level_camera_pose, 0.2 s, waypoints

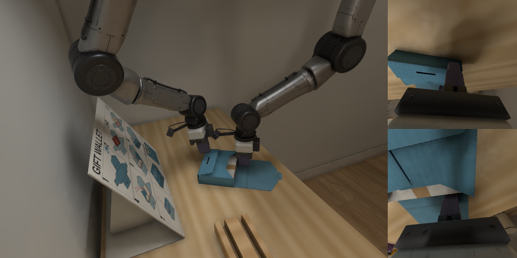R 130 502 633, 0 100 0, 24 0 97, 0. L -4 469 680, 17 98 -4, 24 0 97, 0. Base. Camera 516, -4 49 87, 100 9 0
R532626408500600500524500597000 L499617420517598496524500597000 B500500500

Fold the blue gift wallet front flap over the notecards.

R544624402500600500525500597000 L499619420517598496524500597000 B499500500
